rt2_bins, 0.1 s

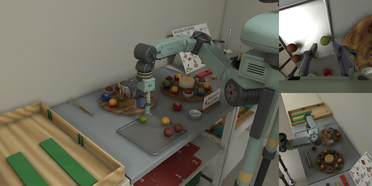R 558 208 903, 0 0 -100, 98 -22 0, 50. Base. Camera -85 892 1445, 62 -64 -45, -71 -71 2

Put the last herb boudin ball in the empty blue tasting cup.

0 128 128 120 128 128 128 150 128 128 128
